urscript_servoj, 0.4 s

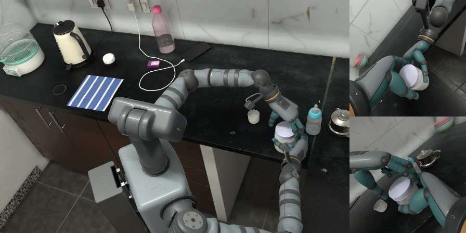R joints 62 27 -85 83 15 -8 131, 538 103 924, 0 94 -34, 100 0 -1, 70, tips 15 5 125, 21 90 125, 4 90 125, -13 90 122, -28 85 110. L joints 88 40 -85 79 103 -59 -26, 534 106 962, 0 1 -100, -49 87 1, 89, tips 15 5 124, 24 -99 126, 8 -97 126, -10 -41 65, -21 -39 59. Torso joints 711. Camera 52 -622 2060, 10 67 -74, 92 -35 -19
servoj([1.0827, 0.4631, -1.4917, 1.4551, 0.2547, -0.1468, 2.2816]) # right
rq_move(69) # right
set_thumb([0.015, 0.005, 0.125]) # right
set_index([0.021, 0.090, 0.125]) # right
set_middle([0.004, 0.090, 0.125]) # right
set_ring([-0.013, 0.090, 0.122]) # right
set_little([-0.028, 0.085, 0.110]) # right
servoj([1.5436, 0.7025, -1.4917, 1.3767, 1.7916, -1.0371, -0.4534]) # left
rq_move(20) # left
set_thumb([0.015, 0.005, 0.124]) # left
set_index([0.024, -0.099, 0.126]) # left
set_middle([0.008, -0.097, 0.126]) # left
set_ring([-0.010, -0.041, 0.065]) # left
set_little([-0.021, -0.039, 0.059]) # left
set_torso([0.711])

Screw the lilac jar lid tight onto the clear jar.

servoj([1.0951, 0.4672, -1.4961, 1.4687, 0.2618, -0.1565, 2.2850]) # right
rq_move(107) # right
set_thumb([0.017, 0.041, 0.119]) # right
set_index([0.020, 0.069, 0.124]) # right
set_middle([0.004, 0.079, 0.124]) # right
set_ring([-0.012, 0.085, 0.122]) # right
set_little([-0.028, 0.086, 0.110]) # right
servoj([1.6764, 0.7408, -1.6704, 1.6664, 1.2953, -0.9781, 0.6030]) # left
rq_move(17) # left
set_thumb([0.015, 0.006, 0.124]) # left
set_index([0.024, -0.100, 0.126]) # left
set_middle([0.006, -0.100, 0.125]) # left
set_ring([-0.010, -0.040, 0.065]) # left
set_little([-0.021, -0.039, 0.060]) # left
set_torso([0.706])
